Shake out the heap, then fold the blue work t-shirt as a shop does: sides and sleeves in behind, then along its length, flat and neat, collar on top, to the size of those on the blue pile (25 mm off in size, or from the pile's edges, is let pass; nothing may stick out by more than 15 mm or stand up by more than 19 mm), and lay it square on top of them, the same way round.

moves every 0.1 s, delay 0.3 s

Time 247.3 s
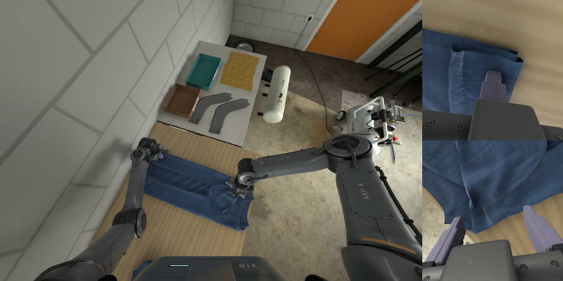C569 R528705262500600499426501567090e590596278 L415728313499600497533503594000e423646229 E500569

L500501499500500500510
L500501497
L499500495500500500509
L498501494
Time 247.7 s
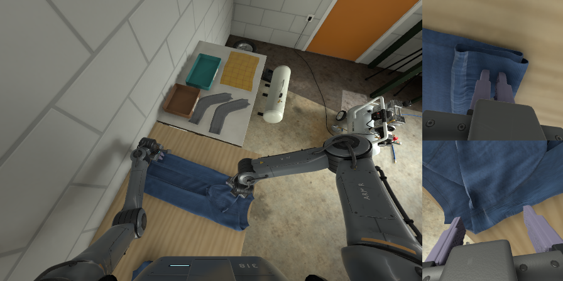C569 R528705262500600499426501567090e590596278 L415728313499600497533503594021e423646229 E500569

L498501495500500500509
L499500495
L499500495500500500510
L498501494
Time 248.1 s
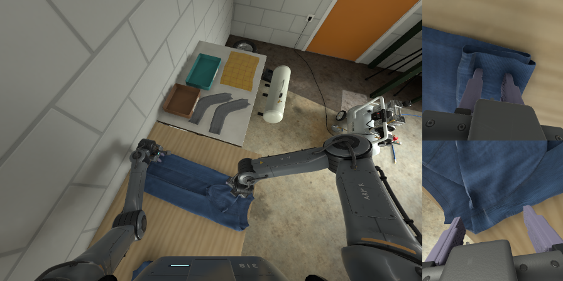C569 R528705262500600499426501567090e590596278 L414728311499600497533503594039e423647227 E500569

L498500495500500500509
L499500495
L499501495500500500509
L498501495
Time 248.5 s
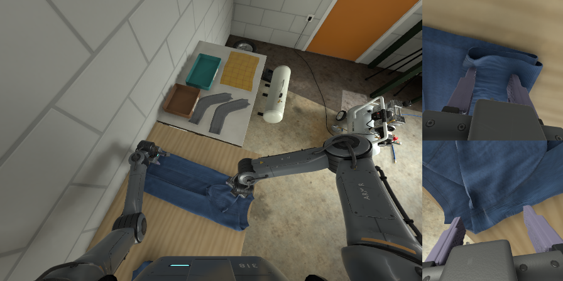C569 R528705262500600499426501567090e590596278 L414728308499600497533503594058e423647225 E500569

L498500495500500500510
L498500495
L499501495499500500509
L499501495
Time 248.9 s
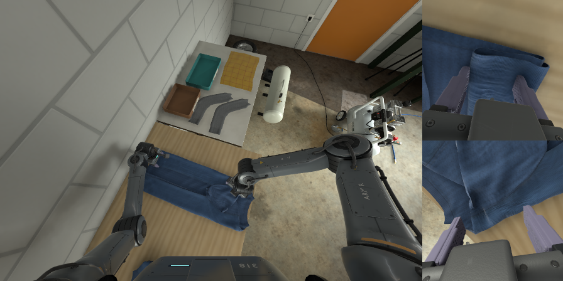C569 R528705262500600499426501567090e590596278 L413728306499600498533503594077e423648222 E500569

L499500495
L498500494
L498501495
hold
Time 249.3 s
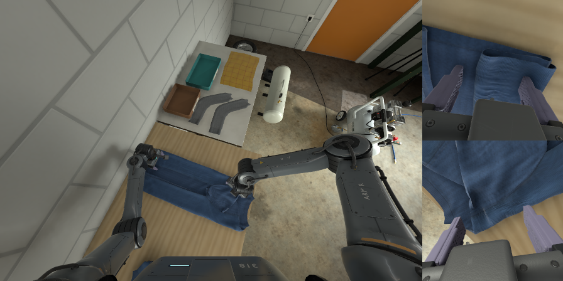C569 R528705262500600499426501567090e590596278 L412728304499600497533503594086e424648221 E500569

hold
L500491499501501500500
L500481498501504500493
L498477495501508500500
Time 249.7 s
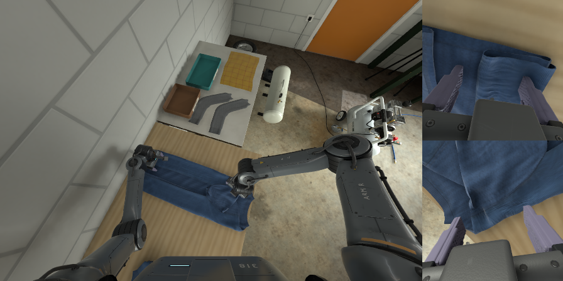C569 R528705262500600499426501567090e590596278 L412728303499600497533503594086e424648220 E500569

L495476491501512500485
L490479481501515499500
L486483472500516499478
L485486470500516500500
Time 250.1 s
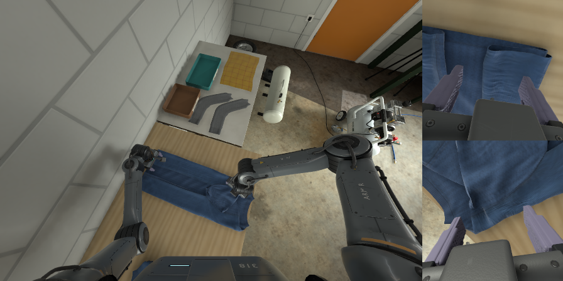C569 R528705262500600499426501567090e590596278 L411718301499600499543501590086e427649215 E500569

L485487472500516500495
L487489474500516500500
L488490476500516500496
L488491476499516500500
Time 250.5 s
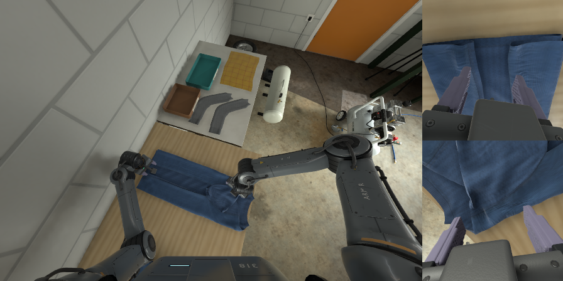C569 R528705262500600499426501567090e590596278 L404711288500600500564500576059e434649208 E500569

L489492477499516500497e517499503
L490493479500514500500e515499504
L491495482500513500500e512498503
L494497485499510500500e508499502
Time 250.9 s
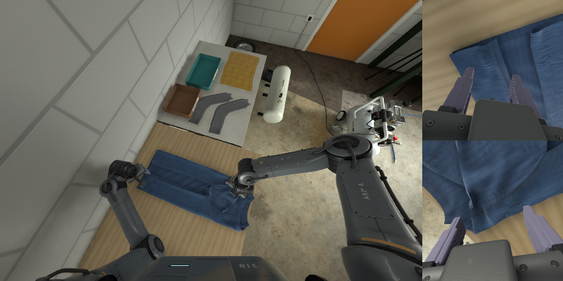C569 R528705262500600499426501567090e590596278 L399707278500600500581500558052e442649206 E500569

L496498490499507501500e505500501
L498499495e502500500
L499500499500501500497e501500500
L500500500500500500497
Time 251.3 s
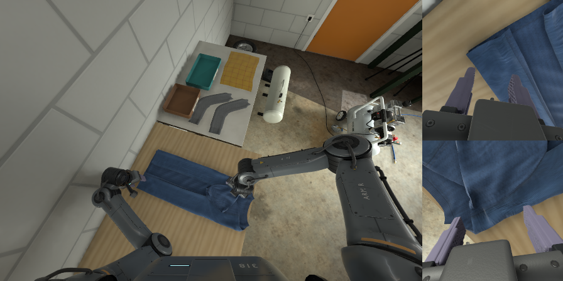C569 R528705262500600499426501567090e590596278 L396706271500600500590500544052e447648207 E500569

L500500500
hold
hold
hold
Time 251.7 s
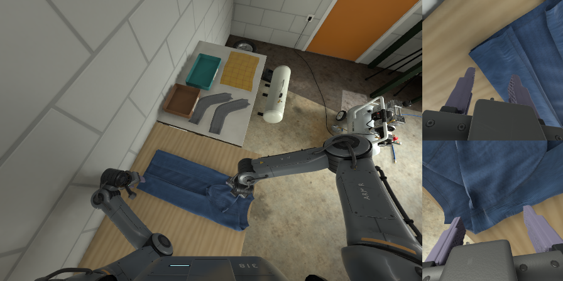C569 R528705262500600499426501567090e590596278 L396705271499600500590501544049e447648207 E500569

L500500501
hold
L500500501 B500500502
L500500501500501500500 B500499503
L500500502 B501499503
L502500503 B501499503
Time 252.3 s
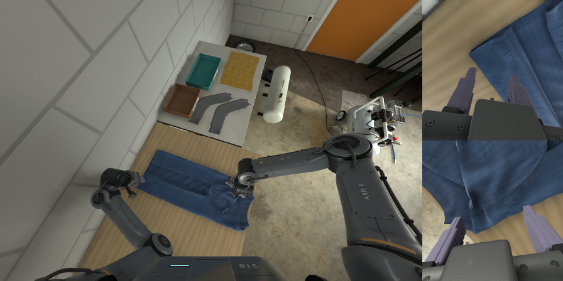C569 R528705262500600499426501567090e590596278 L396705271499600500590501544049e447648207 E500569

L501500503500501500500 B501498505
L501500502 B501498506
L502500503500501499500 B501498506
L501500504500502500500 B501498506
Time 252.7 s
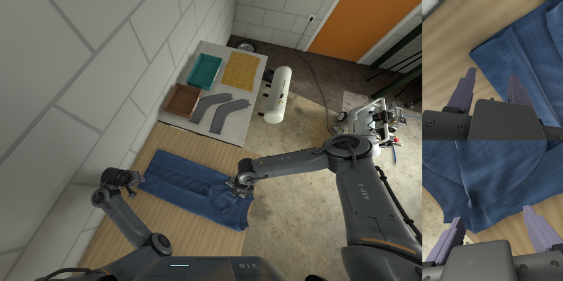C569 R528705262500600499426501567090e590596278 L396705272499600500590501543049e446648207 E500569

L501500504500502500500 B501498507
L502500504500502500500 B501497509
L502500506 B501497510
L502501505500502500500 B501497510
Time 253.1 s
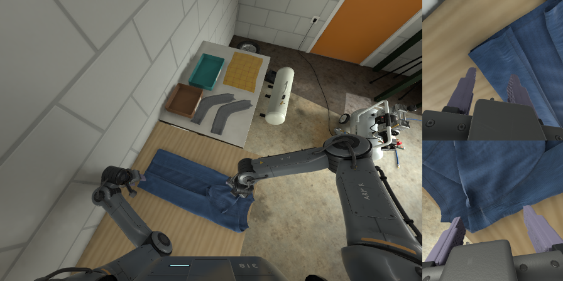C569 R528705262500600499426501567090e590596278 L397705273500600500591500540049e446649208 E500569

L502500505500502500500 B501497510
L503500506500502500500 B502496511
L503500507500502500500 B502496512
L503500508500503500500 B502496512
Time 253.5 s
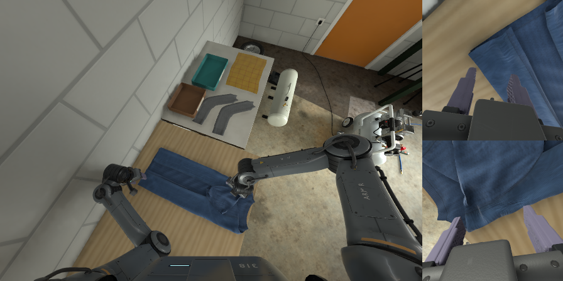C569 R528705262500600499426501567090e590596278 L397706276500600500593500538049e445649209 E500569

L503500507500503500500 B502496513
L503500507500503500500 B502496514
L504500508500503500500 B502496515
L504499508500503500500 B502495515
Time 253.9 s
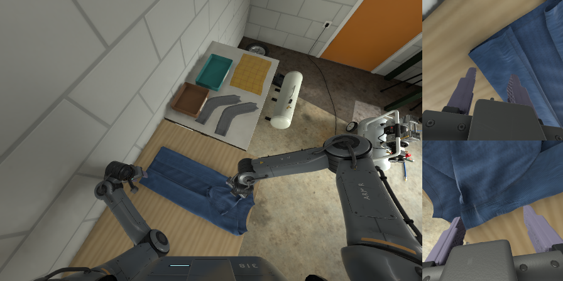C569 R528705262500600499426501567090e590596278 L399706279500600500594500534049e443649210 E500569

L504499508500503500500 B502495516
L505500509500503500500 B503495516
L504500509500503500500 B503495517
L505500510501504500500 B503494518
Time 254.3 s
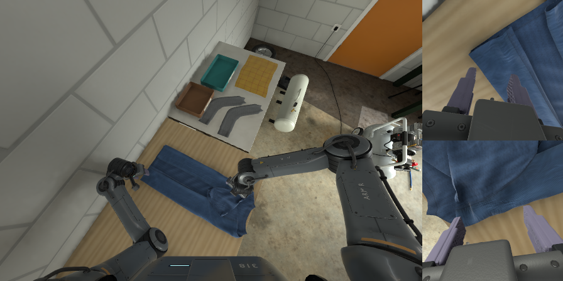C569 R528705262500600499426501567090e590596279 L400705282500600500595500530049e442649211 E500569

L506500509501504500500 B502494518
L505500509500504500500 B502494518
L505500510500504500500 B503494519
L506500510500504500500 B503494520
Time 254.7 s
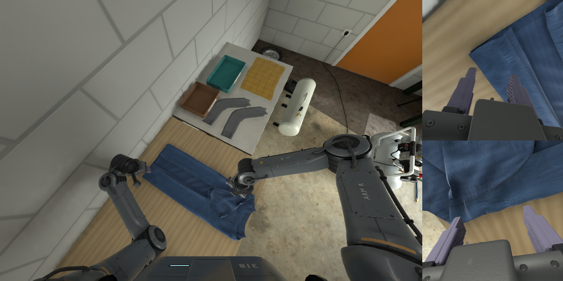C569 R528705262500600499426501567090e590596279 L403705286500600500597500525049e440649213 E500569

L507500510500504500500 B503494520
L507500509500504500500 B503493520
L507500510500504500500 B503493521
L508500511500504499500 B504493521
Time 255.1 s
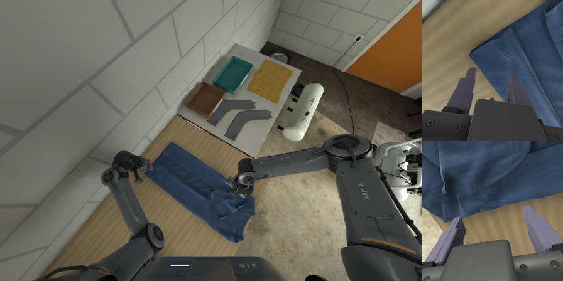C569 R528705262500600499426501567090e590596279 L405705290499600500598500519049e438649215 E500569

L507500510500504500500 B504493522
L508500511500505500500 B503493522
L508500509500505500500 B503493522
L509500510500504500500 B503493523
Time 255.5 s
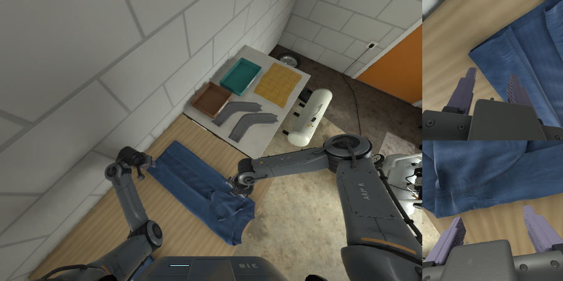C569 R528705262500600499426501567090e590596279 L409705295500600500599500513049e437649218 E500569

L509500511500504500500 B504493524
L508500510500505500500 B504493523
L509500510500505500500 B504493523
L511500510500505500500 B503493524
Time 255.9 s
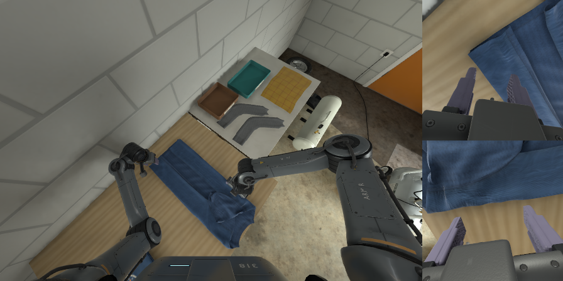C569 R528705262500600499426501567090e590596279 L413705299500600500600500506049e435648220 E500569

L510500510500505500500 B503492524
L510500510500505500500 B504492524
L511500510500505499500 B504492524
L510500510500505499500 B504492525
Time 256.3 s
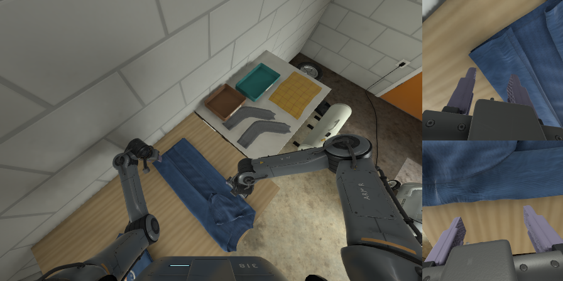C569 R528705262500600499426501567090e590596279 L417705304499600500600501498049e434648223 E500569

L511500509500505500500 B504492525
L512500509500504500500 B504493525
L512500510500504500500 B503493525
L511500509500505500500 B503492525
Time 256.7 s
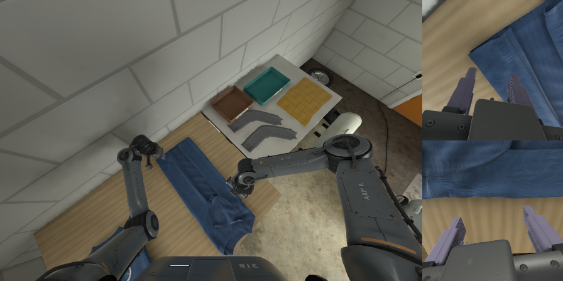C569 R528705262500600499426501567090e590596279 L421706308500600500600500490049e433647227 E500569

L511500508500505500500 B504492524
L512500508500505500500 B504492525
L511499509500505500500 B504492525
L512500508500505500500 B504492525
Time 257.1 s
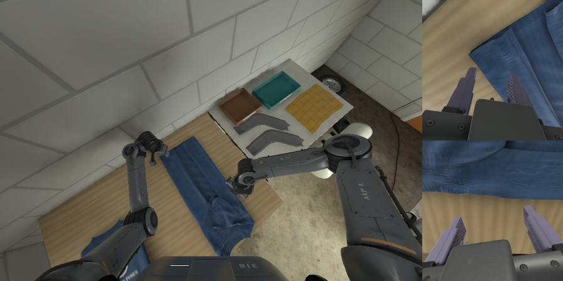C569 R528705262500600499426501567090e590596279 L427706312500600500599500483049e432646230 E500569

L513500508500505500500e497497510 B504492525
L513500508500505500500e498497510 B504492525
L512500507500505500500e499497508 B504493524
L513500506500505500500e499498507 B503493524
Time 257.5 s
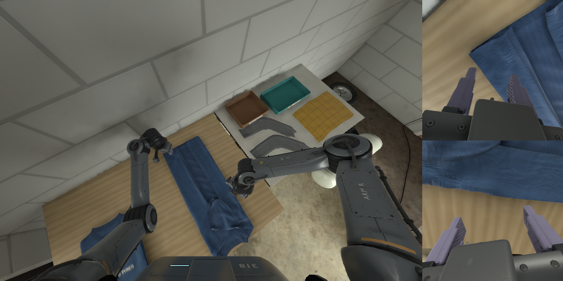C569 R528705262500600499426501567090e590596279 L432706315500600500597500476049e432645234 E500569

L513499507501505500500 B503492524
L513500506500505499500 B504492524
L513500506500505499500 B504492524
L512500506500505500500 B504493524
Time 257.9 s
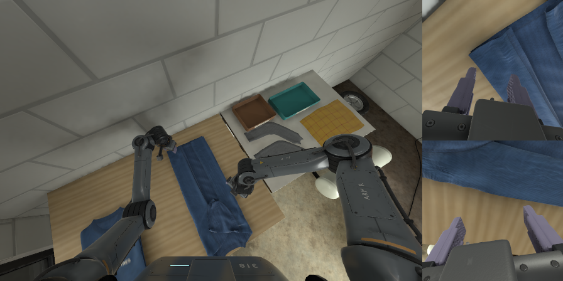C569 R528705262500600499426501567090e590596279 L438705319499600500595501468049e431644237 E500569

L512500505500504500500 B503493523
L512500505500504500500 B503493523
L513500505500505500500 B503493523
L512500505500505500500 B504493522
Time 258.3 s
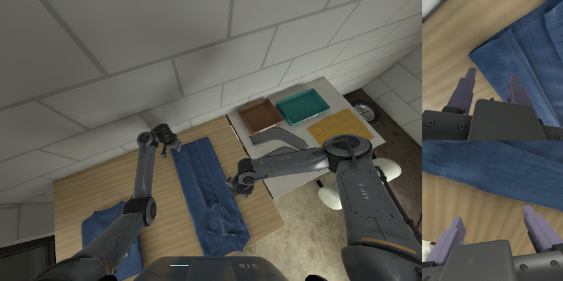C569 R528705262500600499426501567090e590596279 L443706321500600500592500461049e432643240 E500569

L511500504500504500500 B504493522
L512500503500504500500 B503493522
L512500504500504500500 B503493521
L512500504500504500500 B503493521
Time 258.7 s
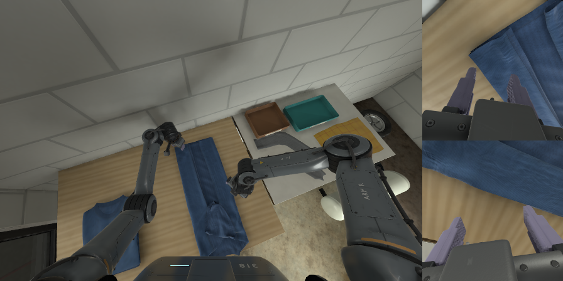C569 R528705262500600499426501567090e590596279 L449706323500600500589500455049e432642243 E500569

L512500504500504500500 B503494521
L512500502500504500500 B503494520
L511500502500504500500 B503494519
L511500503500504500500 B503494519
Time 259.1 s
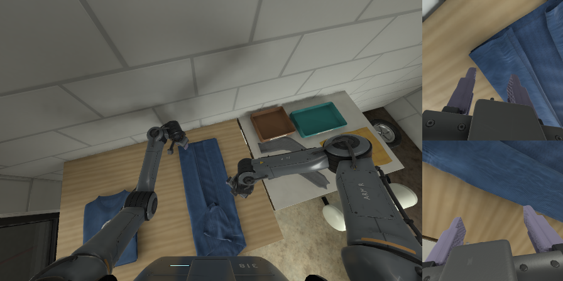C569 R528705262500600499426501567090e590596279 L454705325500600500586500449049e433641245 E500569

L510500502500504500500 B503494519
L510500502500504500500 B503494518
L511500502500503500500 B502494517
L511499502500503500500 B502495517
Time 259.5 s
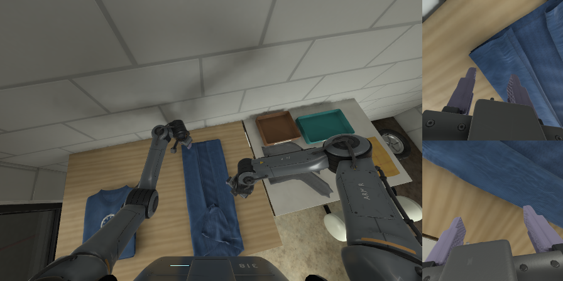C569 R528705262500600499426501567090e590596279 L459706326500600500583500444049e434640247 E500569

L509500501500504500500 B503495517
L508500501500504500500 B503495516
L509500501500503500500 B502495515
L509500501500502499500 B502495514
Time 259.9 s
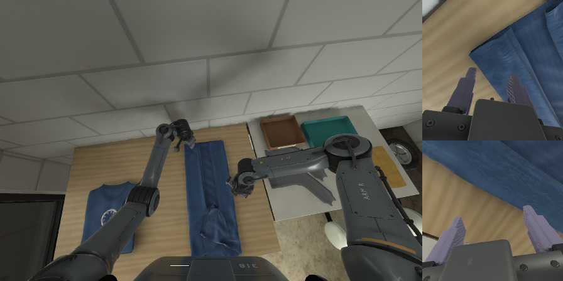C569 R528705262500600499426501567090e590596279 L464705326500600500580500440049e435638249 E500569

L508500501500502500500 B502496514
L508500501500503500500 B502496513
L507500500500503500500 B502496512
L507500500500502500500 B502496512
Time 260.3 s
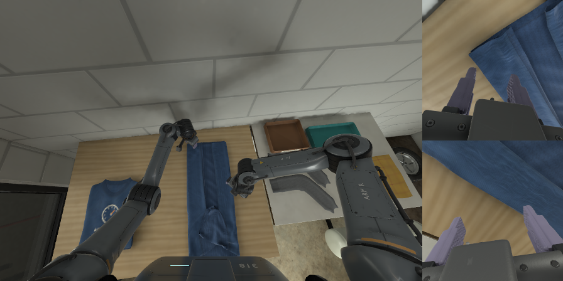C569 R528705262500600499426501567090e590596278 L467706327500600500577500436049e436638251 E500569

L506500501500502500500 B501497511
L505500501500502500500 B501497510
L505500500500502500500 B501497510
L506500500500502500500 B502497509
